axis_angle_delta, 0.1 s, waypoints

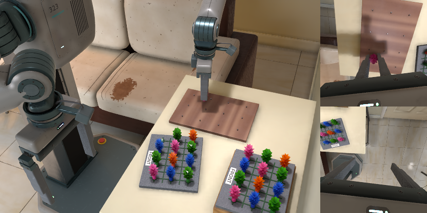R 489 -457 272, 0 0 -100, 0 -100 0, 128. L 537 147 50, 0 0 -100, 34 -94 0, 26. Base. Camera 923 -758 867, -40 63 -66, 87 48 -7

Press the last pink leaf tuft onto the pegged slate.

right position: 0.1 0.0 -0.1; rotation: -0.61 -0.79 0.03 0.1
left position: 0.0 -0.3 4.3; rotation: -0.25 0.05 -0.97 0.2; gripper: 0.0
base: 0.0 0.0 0.0
